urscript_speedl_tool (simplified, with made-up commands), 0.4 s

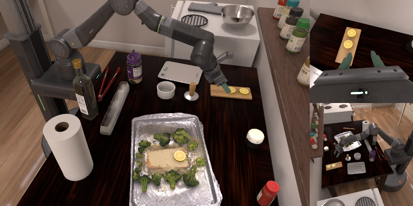R 318 678 841, 59 80 10, 17 0 -99, 58. Base. Camera 786, 0 68 73, 100 0 0

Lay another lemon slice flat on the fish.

speedl(in_tool([0.094, -0.142, 0.113, 0.11, 0.07, -0.14]), a=5)
rq_move(120)
set_base([0.000, 0.000, 0.000])
